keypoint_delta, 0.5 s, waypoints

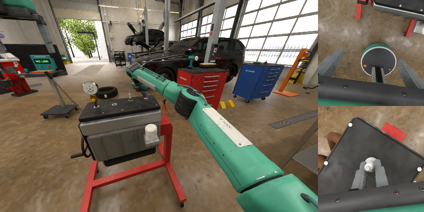R -97 293 710, 21 90 38, 88 0 -48, 16. L -401 -1 363, 0 100 0, 95 0 32, 110. Camera 335, 0 47 88, 100 0 0

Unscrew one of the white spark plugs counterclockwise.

R540498493439500489416501532 L501500501499500499499500499
